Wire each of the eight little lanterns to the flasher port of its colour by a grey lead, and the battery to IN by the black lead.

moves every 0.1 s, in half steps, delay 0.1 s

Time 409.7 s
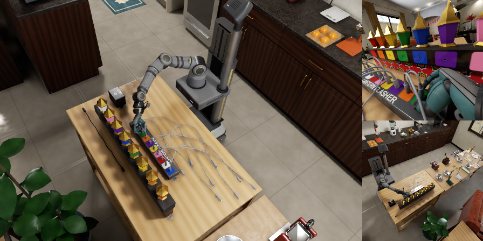C553 R466850487555562444428501431007t515526590i515554591m505536561e493812602

R500496500512500512500i500499500m500500501
R500494500521500521500
R502490501526500528500
R503488499531500533500
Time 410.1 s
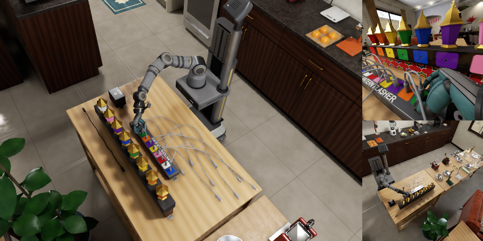C553 R466850487552566447428501431008t514525591i515554591m505537562e494809601

R503486499532500536500
R501486498532502534500
R500486500532502534500
R500486500531502533500
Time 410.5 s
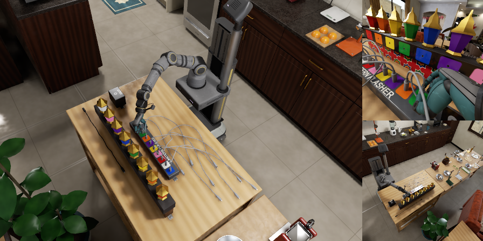C553 R466849487536585462428500431008t514524591i515554591m505537562e502800594

R500486500532500536500
R501486498532500536500e535488464
R501488498532500534500e534496463
R501490498526502528500
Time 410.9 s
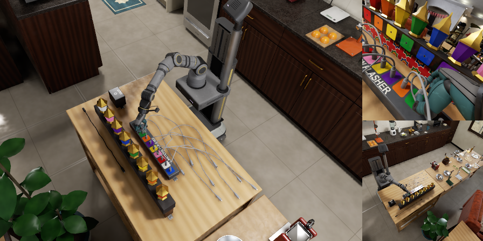C553 R465847488520595476428498431008t514524591i515554591m505537562e509796588

R500494500522502524500
R502496501
R502498501507500508500
R499500502
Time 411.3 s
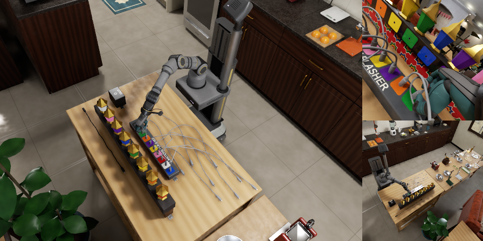C553 R465846488503600492428497431008t514524591i515554591m505537562e513796583

hold
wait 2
R499500502
R498500504t500503500i500498501
Rt501505500i501496501
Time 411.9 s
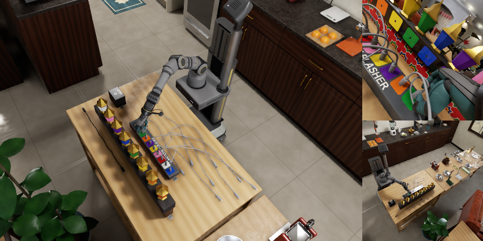C553 R465846488502600493428497431008t514524591i515554591m505537562e513796583

Ri501495500
R499500502i500495500
Ri500495500
Rt500502500i501495500
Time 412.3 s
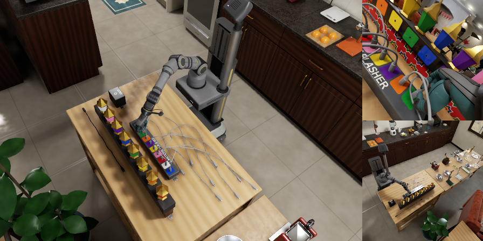C553 R465846488502600493428497431001t515529591i515549592m505537562e513796583

Rt500503500
Rt500501499i500498499
Rt500504497i500495497m500500498
Rt501507496i501492495m500500497
hold
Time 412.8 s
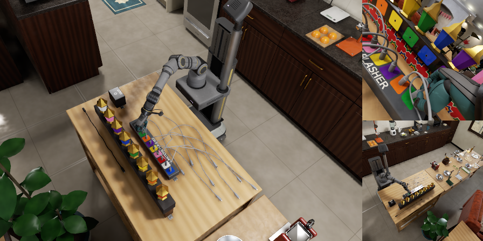C553 R465846488502600493428497431000t515530590i516546592m505537561e513796583

R499502502m500500497
R499504502t500505498i501494497
R499508502t500503498i501496498m500500497
Rt500504498i501495498
R500510500t500505498m500500497
R500508500i501494498
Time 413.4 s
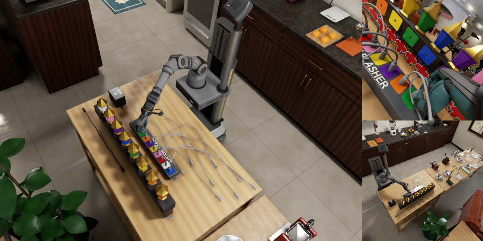C553 R465846488502600493428496431000t515529590i516545591m506537556e513795583

Rt501507497i501494497m500500498
Ri501493497m500500498
Rt501508497
Rm500501498
hold
Rt501509496i502492496
R498510499t501511495i502490494
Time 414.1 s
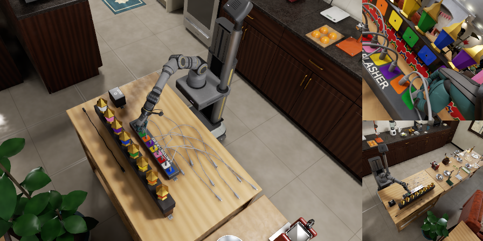C553 R465846488502600493428496431000t515529590i516545591m506538553e513796583

R498512499i501489494
R498516499
R498520499t502511495
R498524499
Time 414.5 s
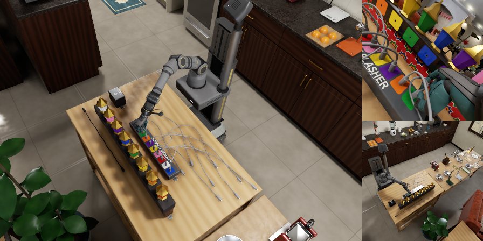C553 R465847488502600492428496431000t514530590i517545592m506538552e513796583

R498526499
R498530499
R498532499
R498530499
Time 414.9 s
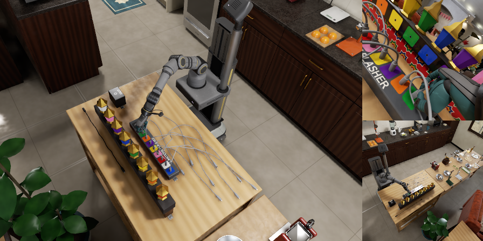C553 R465848488502600492428496431000t514529590i517545591m506538552e513796583

R499528502
hold
hold
R498528499
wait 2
R498514499
R497500501
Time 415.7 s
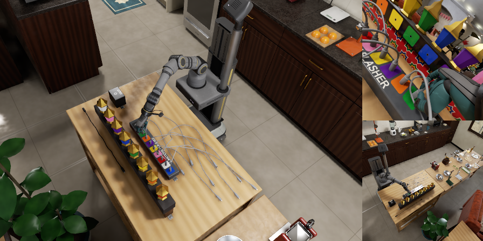C553 R465848488502600492428495431000t514529589i517546591m506538552e513796583

R497498501t501507498i500494497m500499502
Rt501498500i499504499m500498506
Rt500492502i498512500m500499506
Rt501491501i498513500m500499507
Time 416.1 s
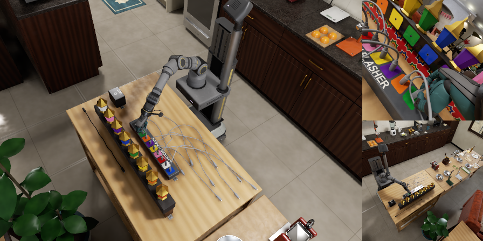C553 R465848488502600493428497431000t514529589i516547591m506536556e513796583

Rt500490501i498510501m500500505
R500498500t500496500i499504501
Rt500499500i500501500
R499498502
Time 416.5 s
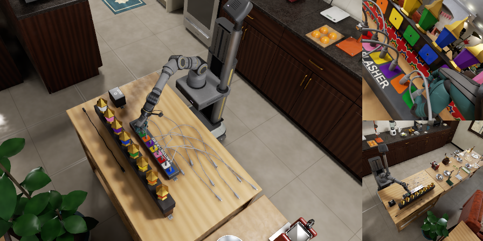C553 R465848488502600493428497431015t514520591i514559592m506536562e513796583

R489492513
R482480527
R482456547
R489434564
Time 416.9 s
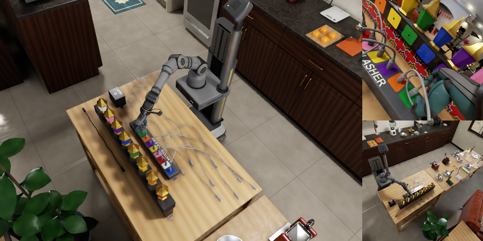C553 R463846490502600493428497431014t514520591i514558591m506536562e513795584

R493418581499502502500
R494414595
R486418607499506506500
R479424612499506506500
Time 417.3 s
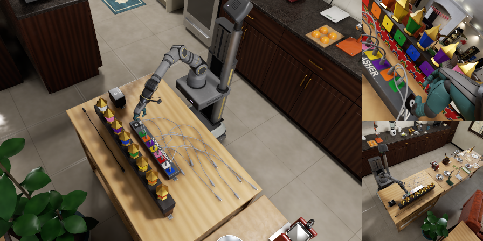C553 R461833504501600492427495431014t514520591i514558591m506536562e515786594

R473430614498508508500
R472432616498508508500
R470432615498508508500
R470430615498508508500
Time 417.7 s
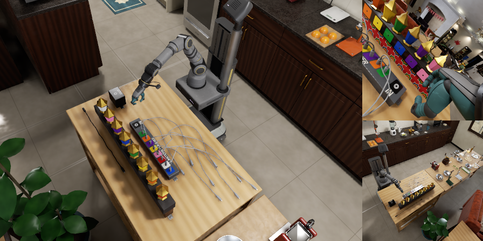C553 R457821523495599491425490435014t514520591i514558591m506536562e523776607

R471432613498508508500
R470432615498510508500
R470432615498510508500
R471432613498510508500
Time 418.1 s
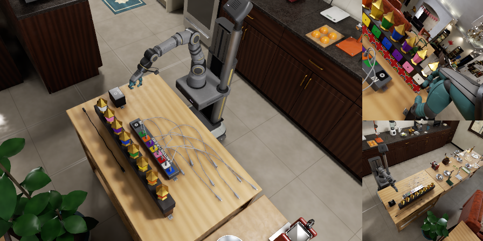C553 R453811539491599490423486438014t514520591i514558591m506536562e534771615

R472436607498508508500
R475442597499506506500
R481454575500504504500
R486468556500504504500
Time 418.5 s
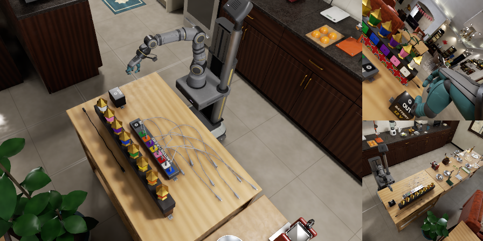C553 R448799559485598489420481443014t514520591i514558591m506536562e543769616

R491482531
hold
hold
hold
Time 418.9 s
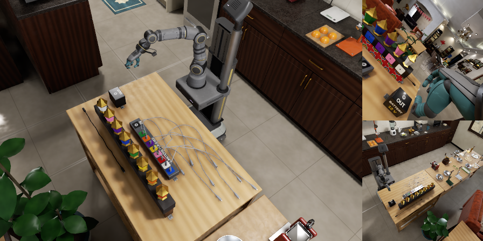C553 R446795565483598489420480444014t514520591i514558591m506536562e545769616

hold
hold
hold
R498502499
hold
hold
R498500499
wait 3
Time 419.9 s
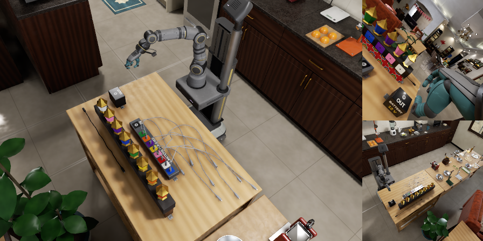C553 R446796565483598489420480444014t514520591i514558591m506536562e545769616

B500497500
B499490500
B498479500
B497468500
B497457501
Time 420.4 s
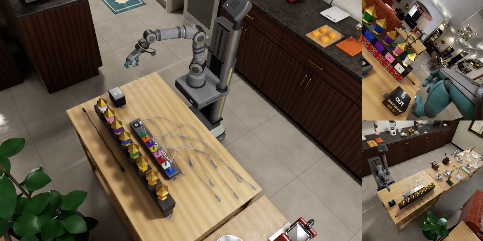C553 R445795567483598489420480444014t514520591i514558591m506536562e543769620

B496447501
B495439501
B494434500
B494430500
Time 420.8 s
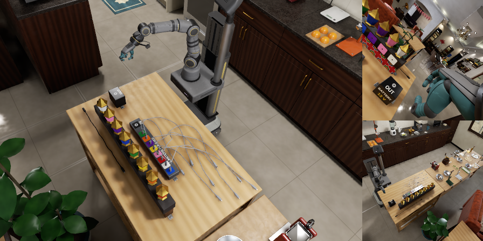C553 R434796584483598489420480444014t514520591i514558591m506536562e533769637

B494427501
B494427501
B494429501
B495432500
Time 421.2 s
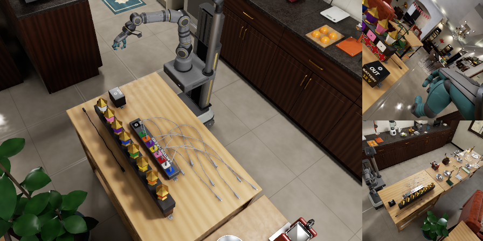C553 R422795606483598489420480443014t514520591i514558591m506536562e518769661

B495437501
B496445501
B496454501
B497464500
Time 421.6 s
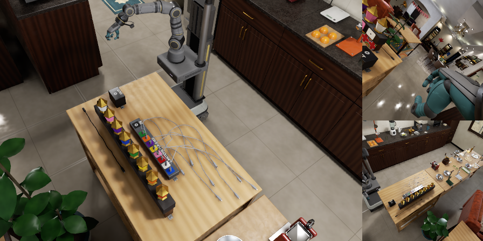C553 R407796631483598489420480443014t514520591i514558591m506536562e505769683

B498475500
B499487500
B500494503
B502493511
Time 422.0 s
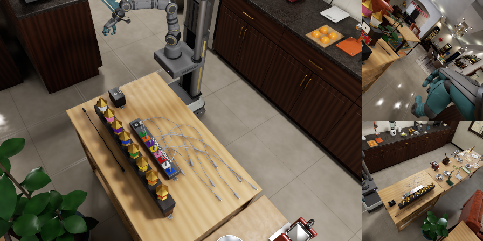C553 R401796641483598489420480443014t514520591i514558591m506536562e500769693

B505486523
B508478536
B510471548
B512465558
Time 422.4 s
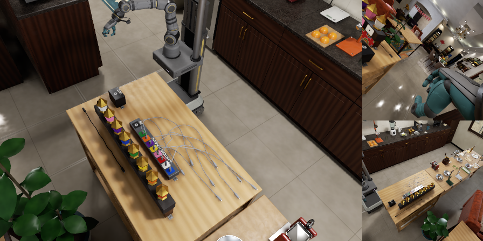C553 R401795637484598488423480439014t514520591i514558591m506536562e496769695

B515460567
B517455574
B519452580
B519450583
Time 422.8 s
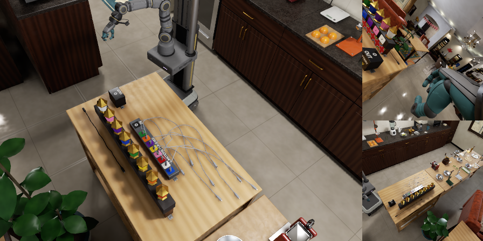C553 R402795628486598486434480428014t514520591i514558591m506536562e485769700

B520449585
B520449585
B520450584
B518453580
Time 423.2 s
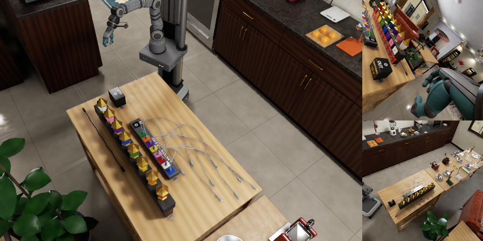C553 R405795612490598483454480413014t514520591i514558591m506536562e468769703

B517456574
B515460566
B513465557
B510472547
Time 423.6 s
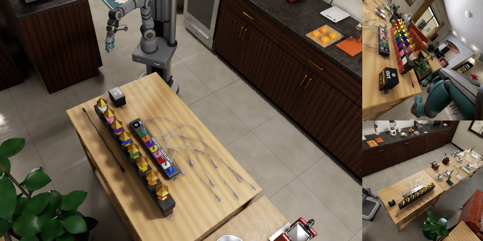C553 R410795600494598481473480406014t514520591i514558591m506536562e453769703

B507479536
B504486523
B502493511
B502496508
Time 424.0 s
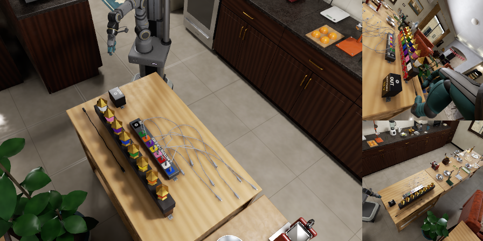C553 R414796595496598480484480403014t514520591i514558591m506536562e446769701

B504494515
B507489527
B511483539
B514478551
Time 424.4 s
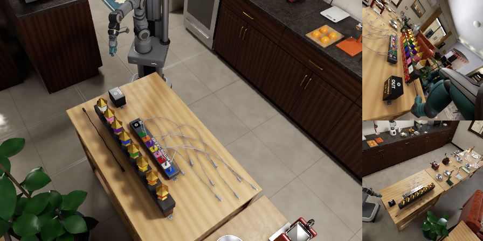C553 R417795592497598480488480403014t514520591i514558591m506536562e444769700

B517473561
B520470570
B522468576
B524466581
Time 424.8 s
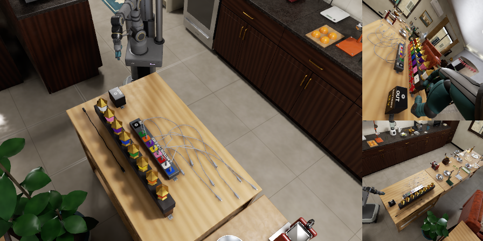C553 R427795584500598480503480402014t514520591i514558591m506536562e437769694

B524465584
B525464586
B524465585
B524466582
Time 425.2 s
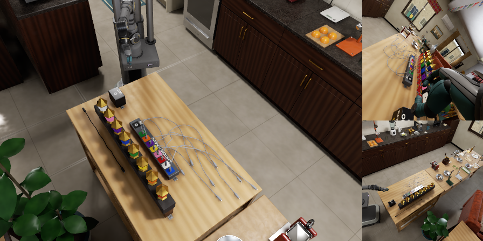C553 R445795574505598481526480405014t514520591i514558591m506536562e429769684

B522468577
B520470571
B517473562
B515477553
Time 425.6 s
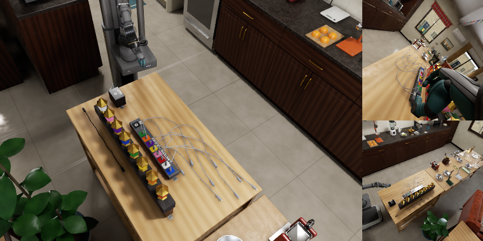C553 R463796569509598482546480413014t514520591i514558591m506536562e424769673

B512482542
B508488530
B504493517
B502496506
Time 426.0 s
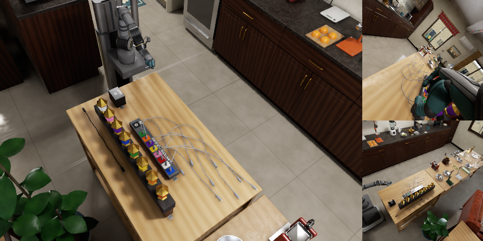C553 R474796568511598483556480420014t514520591i514558591m506536562e423769667

B501493500
B501485499
B502475500
B504466500
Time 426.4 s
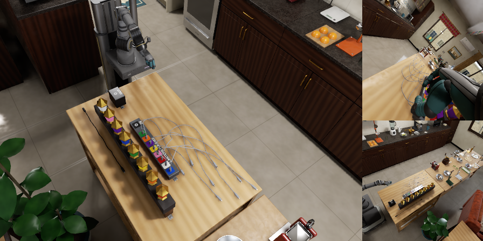C553 R474795567511598483557480420014t514520591i514558591m506536562e421769664

B505458500
B506451500
B507444500
B507438500
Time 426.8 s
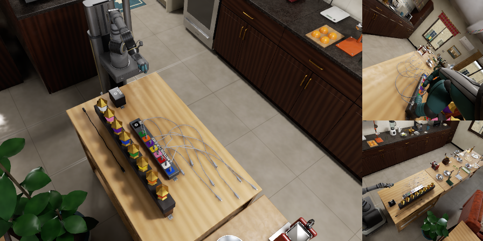C553 R464796558511598483557480420014t514520591i514558591m506536562e409769654

B508433500
B508429500
B509426500
B509425500
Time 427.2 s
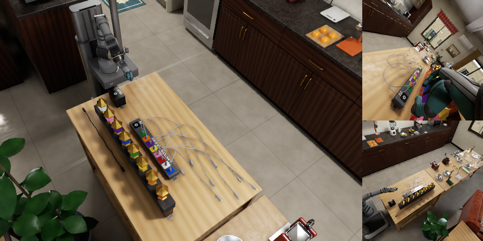C553 R442795538511598483557480420014t514520591i514558591m506536562e389769636

B509424500
B508424500
B508425500
B508428499
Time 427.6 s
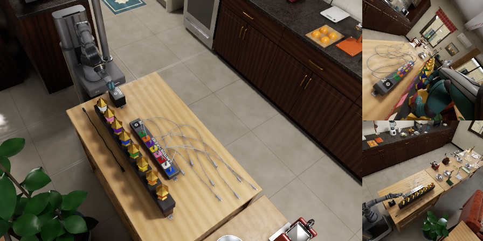C553 R422796520511598483557480420014t514520591i514558591m506536562e367769616

B508432499
B508437500
B507442500
B506449500
